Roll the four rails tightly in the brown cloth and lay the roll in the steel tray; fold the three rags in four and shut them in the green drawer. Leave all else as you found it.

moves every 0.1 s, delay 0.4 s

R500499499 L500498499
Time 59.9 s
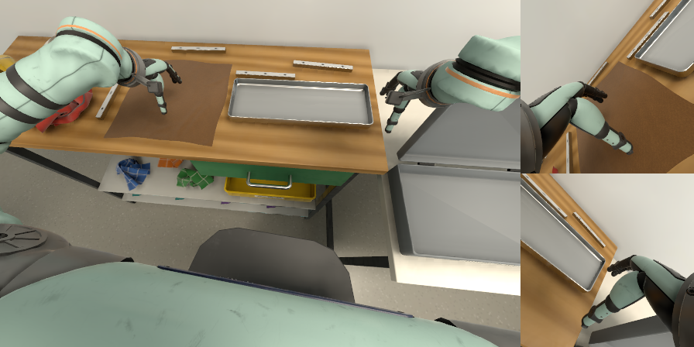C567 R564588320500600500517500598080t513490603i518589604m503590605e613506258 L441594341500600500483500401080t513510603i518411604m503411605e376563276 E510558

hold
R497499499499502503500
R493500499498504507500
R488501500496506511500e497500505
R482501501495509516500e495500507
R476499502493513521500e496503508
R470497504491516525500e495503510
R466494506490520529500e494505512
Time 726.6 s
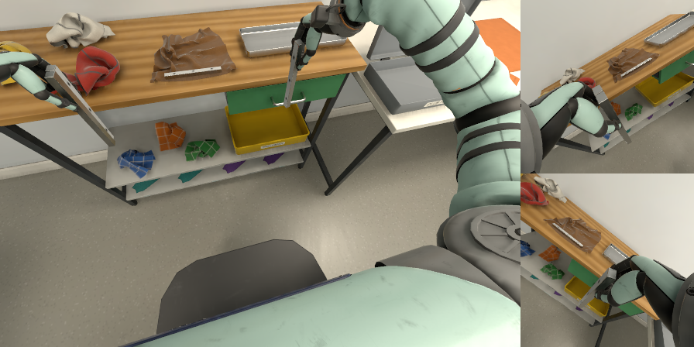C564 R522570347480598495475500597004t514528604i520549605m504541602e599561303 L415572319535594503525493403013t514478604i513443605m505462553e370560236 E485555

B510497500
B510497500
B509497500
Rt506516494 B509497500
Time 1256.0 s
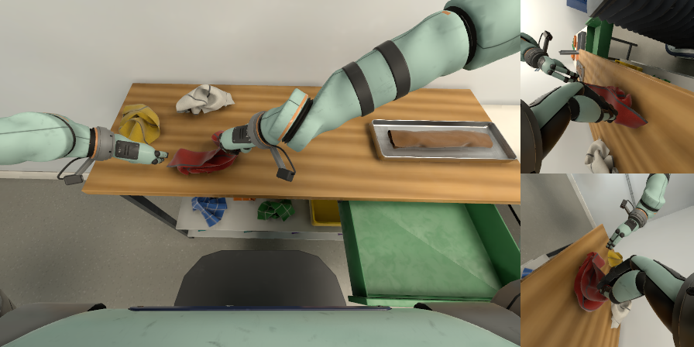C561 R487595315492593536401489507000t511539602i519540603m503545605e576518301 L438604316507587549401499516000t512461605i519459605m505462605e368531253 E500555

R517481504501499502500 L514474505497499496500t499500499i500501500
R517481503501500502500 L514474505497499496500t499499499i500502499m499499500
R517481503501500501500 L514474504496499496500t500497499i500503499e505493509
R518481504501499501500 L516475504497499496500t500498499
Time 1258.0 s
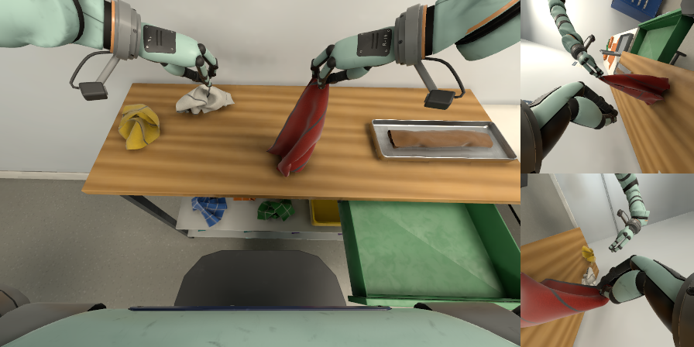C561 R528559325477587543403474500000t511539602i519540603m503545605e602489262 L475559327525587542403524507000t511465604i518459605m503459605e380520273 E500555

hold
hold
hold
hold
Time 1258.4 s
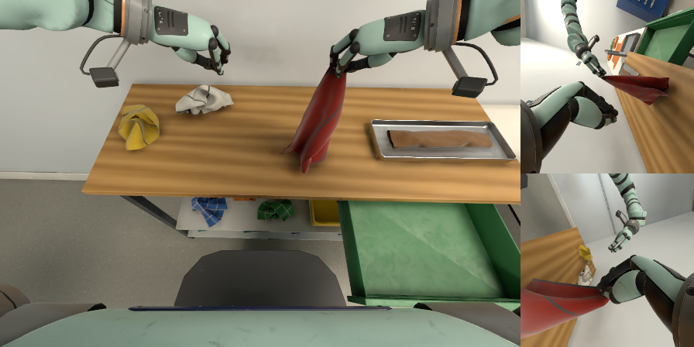C561 R533555326475586544404472500000t511539602i519540603m503545605e608493257 L480555329527587542404527506000t511464604i519460605m503459605e383518277 E500555

R500499498
L499498499
hold
hold
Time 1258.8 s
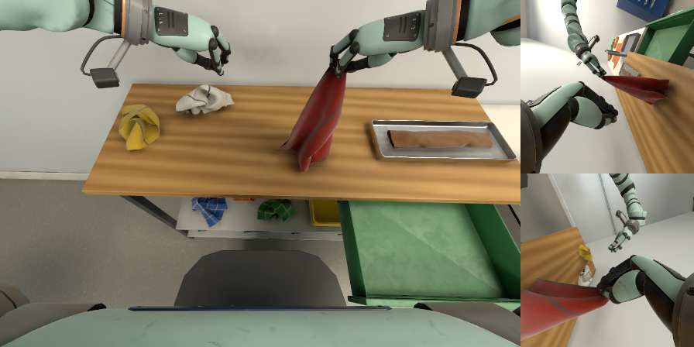C561 R533555326475586544404473500000t511539602i519540603m503545605e609493257 L480555329528587542404527506000t511464604i519460605m503459605e383518277 E500555

L500499498
hold
hold
hold
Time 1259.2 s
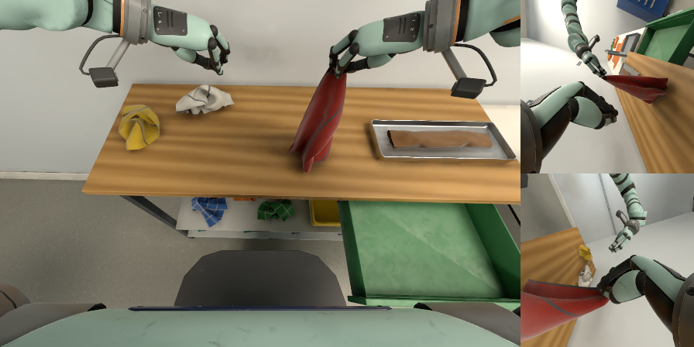C561 R533555326475586544404473500000t511539602i519540603m503545605e609493257 L480555329527587542404527506000t511464604i519460605m503459605e383518277 E500555

hold
hold
hold
hold
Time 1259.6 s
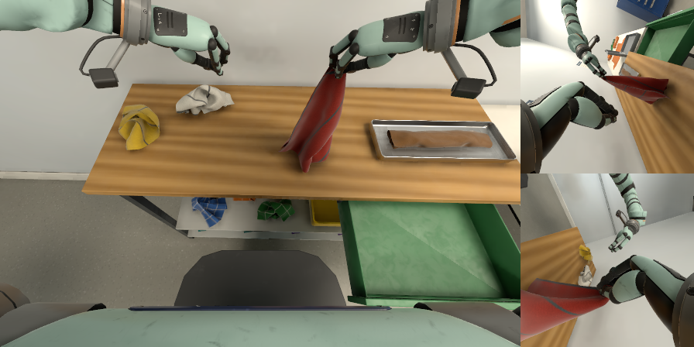C561 R533555326475586544404473500000t511539602i519540603m503545605e609493257 L480555329527587542404527506000t511464604i519460605m503459605e383518277 E500555

hold
hold
hold
hold
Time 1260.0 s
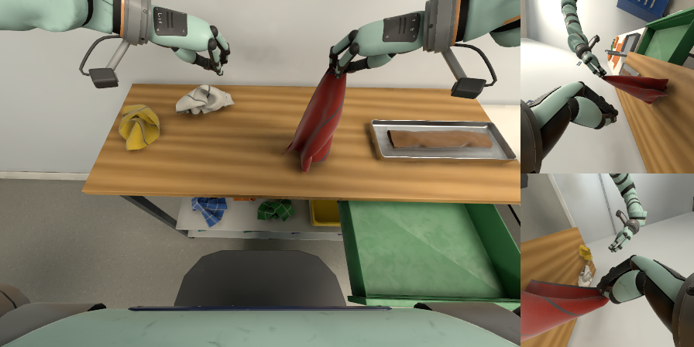C561 R533555326475586544404473500000t511539602i519540603m503545605e609493257 L480555329527587542404527506000t511464604i519459605m503459605e383518277 E500555

hold
hold
hold
hold
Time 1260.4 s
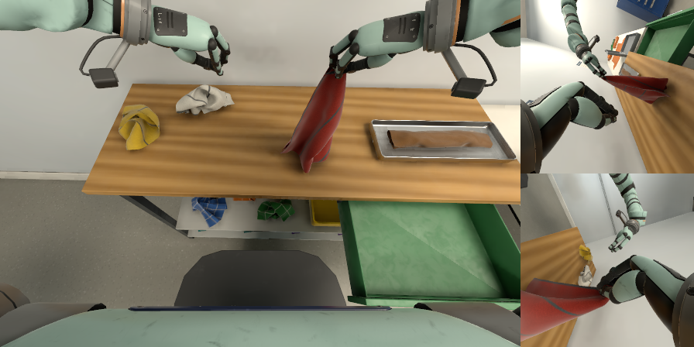C561 R533555326475586544404473500000t511539602i519540603m503545605e609493257 L480555329527587542404527506000t511464604i519459605m503459605e383518277 E500555

hold
hold
hold
hold
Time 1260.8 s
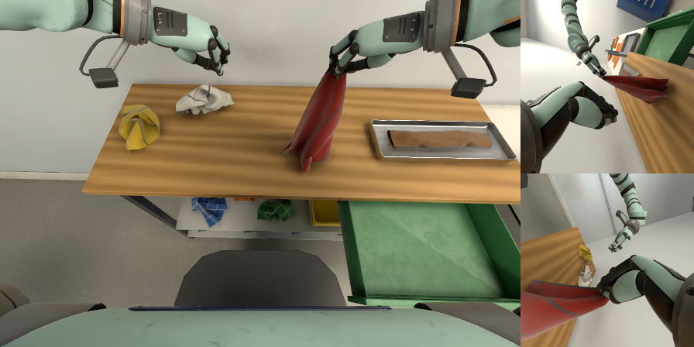C561 R533555326475586544404473500000t511539602i519540603m503545605e609493257 L480555329527587542404527506000t511464604i519459605m503459605e383518277 E500555

hold
hold
hold
hold
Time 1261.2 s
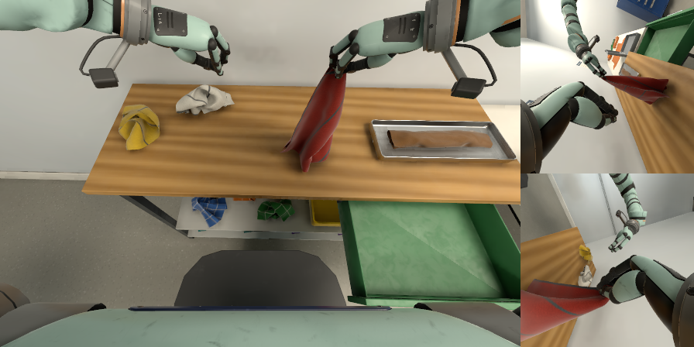C561 R533555326475586544404473500000t511539602i519540603m503545605e609493257 L480555329527587542404527506000t511464604i519459605m503459605e383518277 E500555

hold
hold
hold
hold
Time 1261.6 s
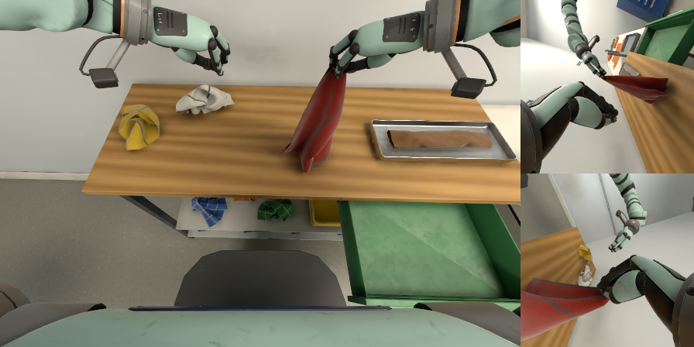C561 R533555326475586544404473500000t511539602i519540603m503545605e609493257 L480555329527587542404527506000t511464604i519459605m503459605e383518277 E500555

hold
hold
hold
hold
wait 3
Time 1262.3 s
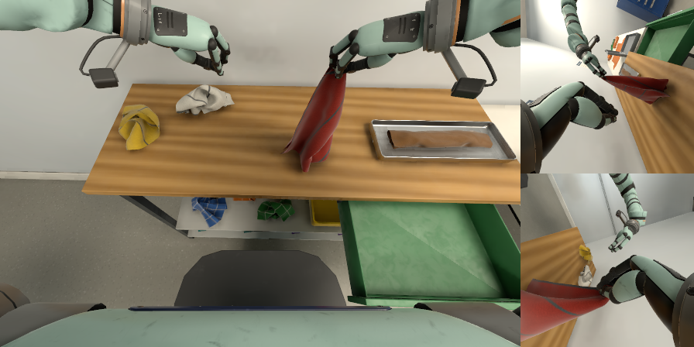C561 R533555326475586544404473500000t511539602i519540603m503545605e609493257 L480555329527587542404527506000t511464604i519459605m503459605e383518277 E500555

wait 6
Li499501500
hold
Lt500497499
hold
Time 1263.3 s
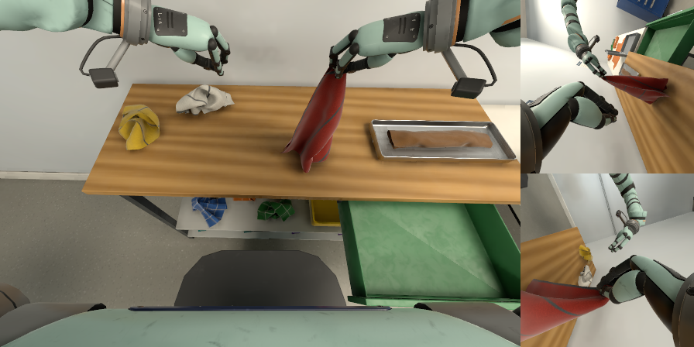C561 R533555326475586544404473500000t511539602i519540603m503545605e609493257 L480555329527587542404527506000t511464604i519459605m503459605e383518277 E500555

Lt500496499i500502499
hold
Re506510503
Re512518504
R500498499e513520504
Re512520504
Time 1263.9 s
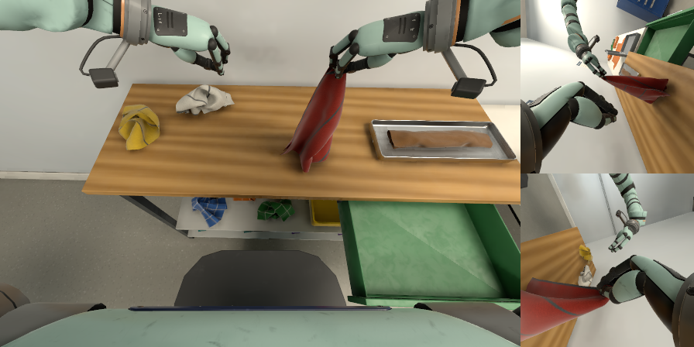C561 R533555326475586544404473500000t511539602i519540603m503545605e609493257 L480555329527587542404527506000t511464604i519458605m503459605e383518277 E500555

Re511520504
Re511522505
Re510521505
Re509521505
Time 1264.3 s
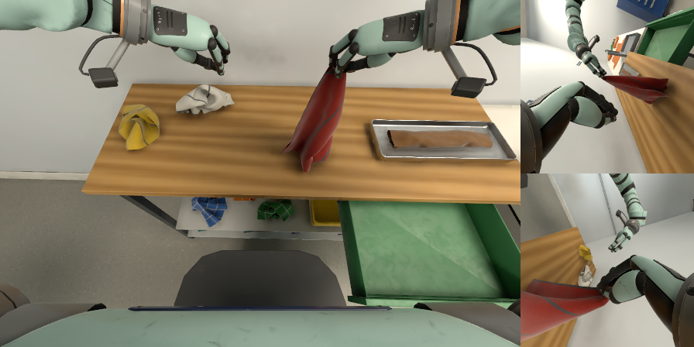C561 R533555326476586544404473500000t511539602i519540603m503545605e613498258 L480555329527587542404527506000t511463604i519458605m503458605e383518277 E500555

Re508522506 L500499499
Re507522506
Re506522506
Re506523506
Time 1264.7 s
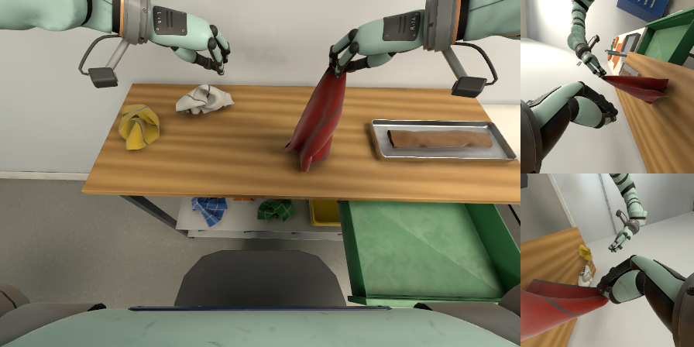C561 R533555326476586544404473500000t511539602i519540603m503545605e618507259 L480555329527587542404527506000t511463604i519458605m503458605e383518277 E500555

Re505524507
Re504526508
Re504528508
Re503530509
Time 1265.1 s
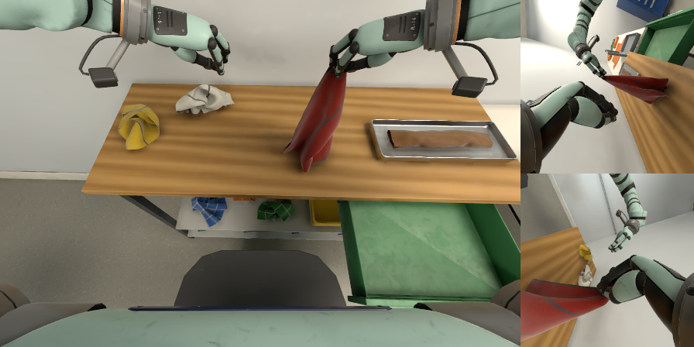C561 R533555326476586544404473500000t511539602i519540603m503545605e622519262 L480555329527587542404527506000t511463604i519458605m503458605e383518277 E500555

hold
Li499503499
hold
hold
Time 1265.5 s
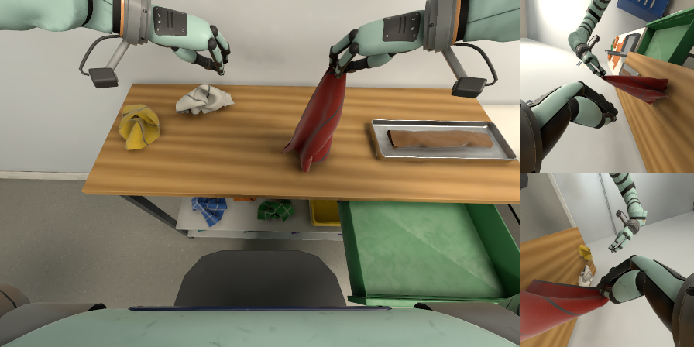C561 R533555326476586544404473500000t511539602i519540603m503545605e623528264 L480555329527587542404527506000t511463604i519458605m503458605e383518277 E500555

L502504499494495498500
L505510499488490496500t499498499i500502499
L506512499486489495500t499503500i500497500m500497500e506495505
L505512498486489495500t499505500e508493505
L505512498486489495500t499509500i500492500m500492500
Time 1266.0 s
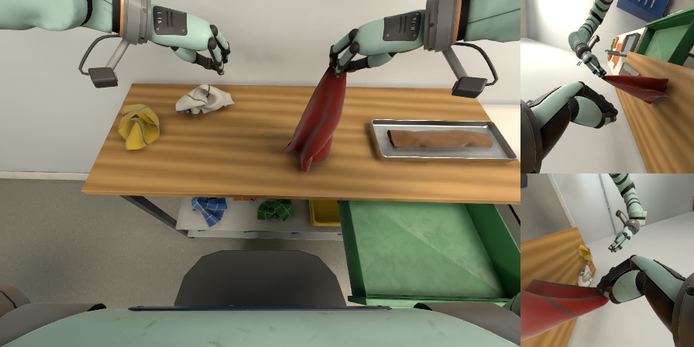C561 R533555326476586544404473500000t511539602i519540603m503545605e624532265 L480555329527587541404528505000t511463604i519458605m503458605e384518277 E500555

L505512498486488495500t500505500i499496500m500496500
L505512499485488495500t501506500i499494500m500494500
L505511499485489495500
L505512499486489495500t501504501i500496500m500496500
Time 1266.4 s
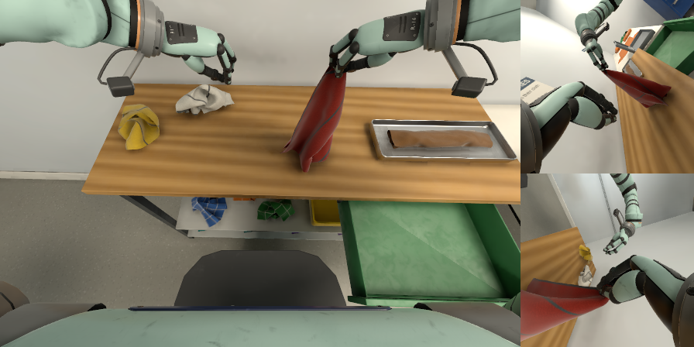C561 R533555326476586544404473500000t511539602i519540603m503545605e623532265 L482561328528592528407533485000t511465604i519456605m503456605e385516278 E500555

L505513498486489495500t501503501i500496500m501497500
L504512498486489495500t501503500m501497500
L504512499486489495500t501502500i500497500m500497500
L505512499486488495500t501502500m500497500
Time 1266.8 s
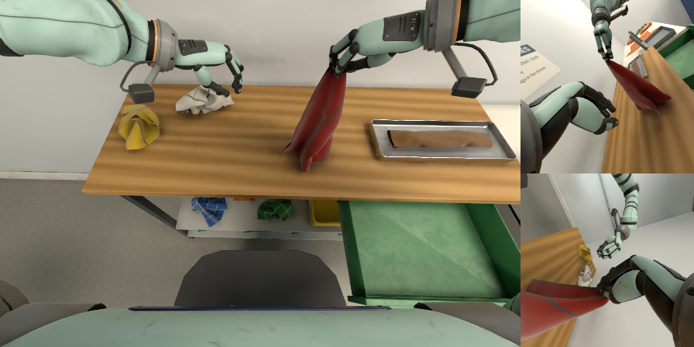C561 R533555326476586544404473500000t511539602i519540603m503545605e624532265 L485567328532594511414534461010t511472604i518450605m503450605e389514281 E500555

L505513498486488496500t501503500i500497500m500497500
L505513498486489496500m500497500
L505512498486489495500t500503500i500497500
L504513498486489495500m500498500
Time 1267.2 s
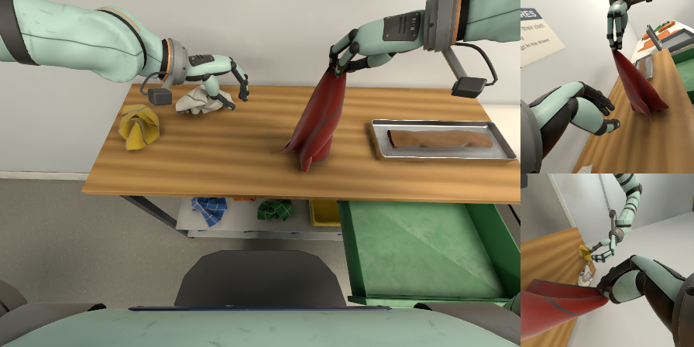C561 R533555326476586544404473500000t511539602i519540603m503545605e624532265 L487573327538592496425529441017t512475604i518446605m504446605e393511283 E500555

L504513498486489495500e516500510
L507514497490488495500e529491510
L509514497495487495500e540486510
L509514498498487495500e535492510
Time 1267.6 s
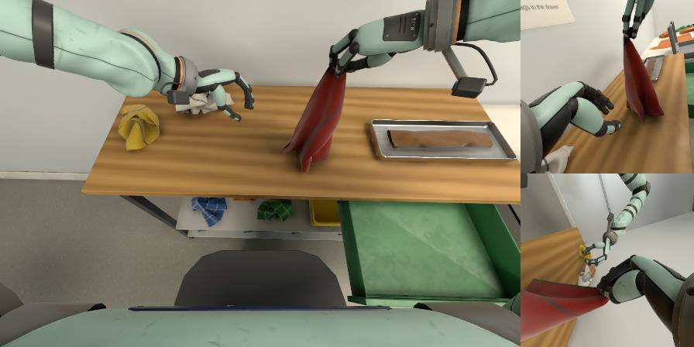C561 R533555326475586544404473500000t511539602i519540603m503545605e623532265 L490580326548586482441517421023t513479604i518443605m503443605e405503287 E500555

L510515498498488495500e528502512
L509515498498488495500e525506512
L508515497497487495500e524509512
L509515497497487495500e523511512
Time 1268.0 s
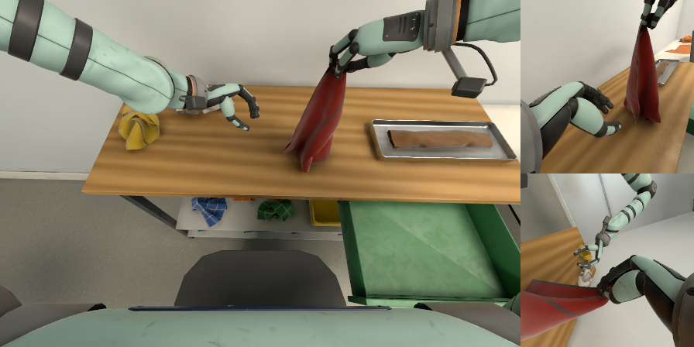C561 R533555326476586544404473500000t511539602i519540603m503545605e624532265 L493585326557580480455510411025t513479604i518442605m503442605e415499290 E500555

L510514497497487494500e523513512
L510515496497487494500e522516512
L510514496498488495500
L509515497498488495500
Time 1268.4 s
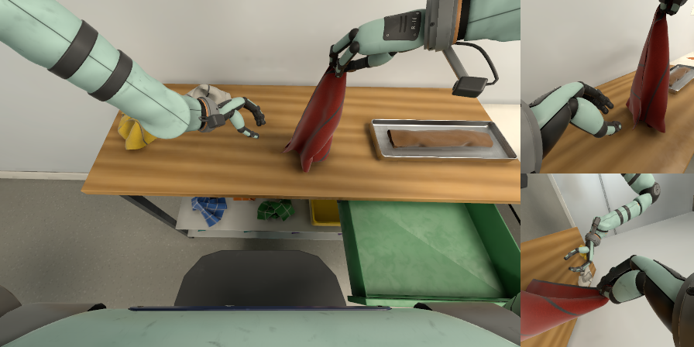C561 R533555326476586544404473500000t511539602i519540603m503545605e623532265 L498593325567574490476508403025t513479604i518442605m504442605e429502296 E500555

L509515497497487494500
L509514497497487494500
L508513497497488495500
L505508498498493497500
